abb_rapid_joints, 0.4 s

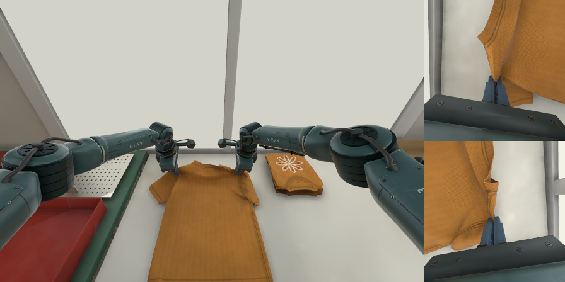R joints 87 8 -122 43 -70 53 -57, 648 -103 842, 21 10 -97, 98 -2 21, 3. L joints 80 15 -102 46 -88 60 -58, 647 140 841, 20 -9 -98, -98 0 -20, 3. Torso joints 412. Base. Head 0 35. Camera 117 0 1357, 82 0 -57, 0 -100 0
T_ROB_R: MoveAbsJ [86.6,7.8,-121.5,43.3,-69.7,52.7,-57.0], vmax, fine, tool0;
T_ROB_R: g_MoveTo 2.5;
T_ROB_L: MoveAbsJ [80.3,15.2,-102.3,46.1,-88.4,60.1,-58.3], vmax, fine, tool0;
T_ROB_L: g_MoveTo 2.6;
Set_torso [412.2];
Set_base [0.0,0.0,0.0];
Set_head [-0.1,35.0];

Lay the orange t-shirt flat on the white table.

T_ROB_R: MoveAbsJ [83.7,6.8,-121.7,40.5,-70.7,49.9,-57.9], vmax, fine, tool0;
T_ROB_R: g_MoveTo 0.0;
T_ROB_L: MoveAbsJ [77.7,13.8,-102.5,42.8,-89.2,56.9,-59.6], vmax, fine, tool0;
T_ROB_L: g_MoveTo 0.7;
Set_base [0.2,0.0,0.0];
